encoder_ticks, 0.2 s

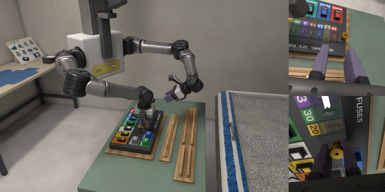R joints 93 25 -113 100 -91 68 -46, 504 -85 72, 0 1 -100, 87 50 0, 22. L joints 92 24 -112 72 -32 95 -110, 502 106 160, -75 -31 -59, -46 88 11, 30. Torso joints 361. Base. Camera 1185 -758 705, -64 63 -44, 71 70 -2
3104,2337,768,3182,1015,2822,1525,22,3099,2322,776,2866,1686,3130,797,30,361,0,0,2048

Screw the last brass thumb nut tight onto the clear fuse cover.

3098,2334,767,3180,1007,2819,1830,16,3098,2323,775,2865,1685,3130,795,30,363,0,0,2048
